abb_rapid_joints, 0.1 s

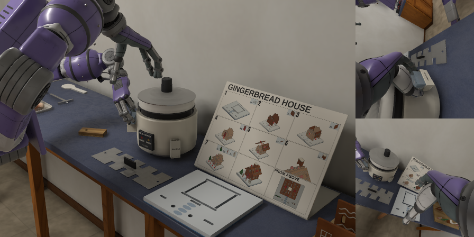R joints 40 129 33 108 -58 78 -145, 406 -264 372, 0 0 -100, 100 0 0, 96, tips 15 -12 123, 21 106 124, 4 106 125, -13 107 122. L joints 120 36 -76 77 124 -76 -102, 581 61 116, 38 -33 -87, 65 76 0, 60, tips 15 -9 125, 24 -84 125, 6 -84 126, -10 -41 59. Torso joints 338. Base. Camera -124 -1178 678, 55 75 -37, 81 -59 1
T_ROB_R: MoveAbsJ [40.1,129.3,33.4,107.6,-58.3,78.2,-144.7], vmax, fine, tool0;
T_ROB_R: g_MoveTo 96.0;
T_ROB_R: Set_thumb [14.9,-12.0,123.1];
T_ROB_R: Set_index [21.1,105.6,124.2];
T_ROB_R: Set_middle [3.9,106.3,125.3];
T_ROB_R: Set_ring [-12.5,106.7,121.6];
T_ROB_L: MoveAbsJ [119.9,36.1,-75.7,76.6,123.9,-76.2,-102.0], vmax, fine, tool0;
T_ROB_L: g_MoveTo 59.7;
T_ROB_L: Set_thumb [14.5,-9.1,124.6];
T_ROB_L: Set_index [23.8,-83.5,125.3];
T_ROB_L: Set_middle [6.2,-84.1,125.5];
T_ROB_L: Set_ring [-9.9,-41.3,59.3];
Set_torso [337.8];
Set_base [0.0,0.0,0.0];

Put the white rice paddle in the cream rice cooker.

T_ROB_L: MoveAbsJ [119.9,36.1,-75.8,76.7,123.8,-76.2,-101.9], vmax, fine, tool0;
T_ROB_L: g_MoveTo 62.3;
T_ROB_L: Set_thumb [14.6,-8.2,124.5];
T_ROB_L: Set_index [23.7,-84.2,125.2];
T_ROB_L: Set_middle [6.2,-84.8,125.5];
T_ROB_L: Set_ring [-9.9,-40.4,64.6];
